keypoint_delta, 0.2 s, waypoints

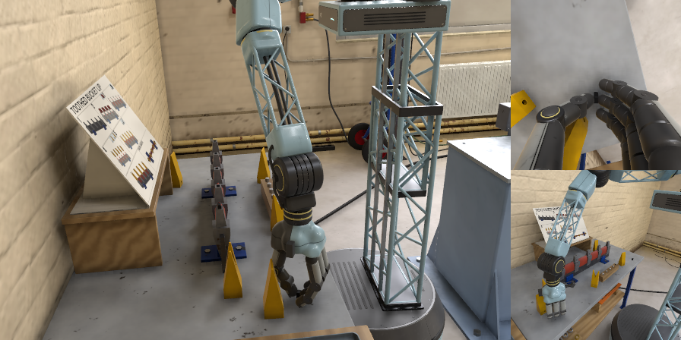R 69 630 840, 0 100 -1, 93 0 -35, 5, tips 0 -15 176, 30 13 178, 0 13 179, -30 12 178. Camera 660, -2 37 93, 100 4 0

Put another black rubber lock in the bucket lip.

R500500500504501498496501502t500499499i500496500m500500499r500496500
